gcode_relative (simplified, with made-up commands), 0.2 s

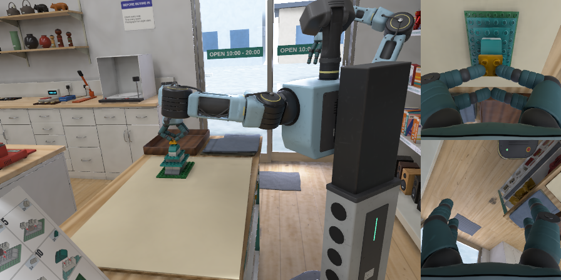R 359 -309 426, 0 0 -100, 0 100 0, 112, tips 19 -66 131, 19 66 131, -19 66 131, -19 -66 131. L 496 392 138, 0 0 -100, 61 79 0, 12, tips 19 13 109, 19 -15 109, -19 -7 105, -19 7 105. Base. Camera -613 776 518, 85 -42 -31, -46 -88 -6

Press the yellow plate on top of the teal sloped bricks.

T2 G91 G1 X-0.2 Y-0.1 Z-0.7 A0.0 B0.0 C0.0 S0.0
T2 M100 (thumb) 0.0 2.0 2.0
T2 M100 (index) 0.0 -4.0 3.1
T2 M100 (middle) 0.0 -2.0 2.0
T2 M100 (ring) 0.0 2.0 2.0
